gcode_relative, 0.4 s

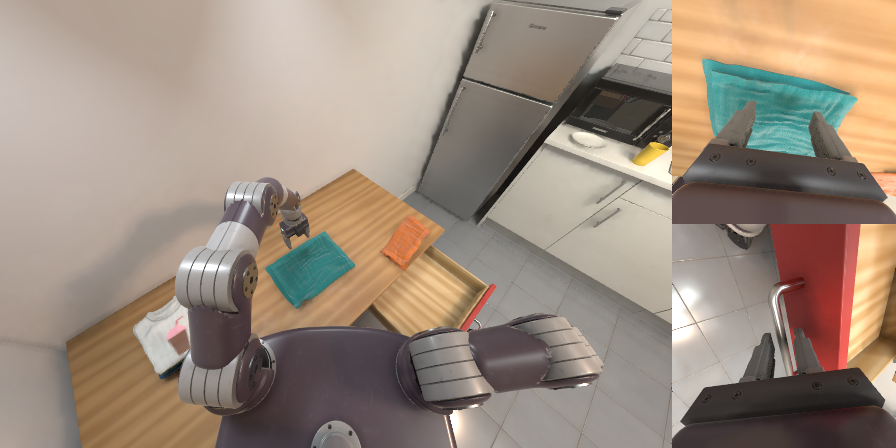R 204 -526 717, 40 37 -84, 62 56 55, 30. L 523 152 909, -1 0 -100, 64 -77 -1, 75. Base. Head 0 52. Camera 17 -3 1657, 62 0 -79, 0 -100 0

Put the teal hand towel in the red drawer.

T1 G91 G1 X-10.9 Y-14.5 Z53.4 A-1.8 B1.1 C0.9 S35.3
T2 G91 G1 X-0.3 Y0.1 Z0.2
